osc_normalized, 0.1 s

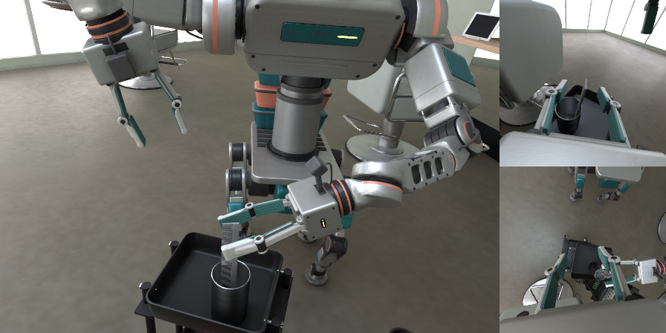R 588 -345 855, -17 30 -94, -15 93 32, 70. L 719 -202 727, 16 -92 -34, -99 -15 -7, 70. Camera 1171 -197 1119, -87 3 -49, 0 100 7

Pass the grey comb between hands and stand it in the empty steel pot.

[0.000, 0.000, 0.000, 0.000, 0.000, 0.000, 0.03, 0.000, 0.005, 0.003, 0.000, 0.000, 0.000, 0.03]
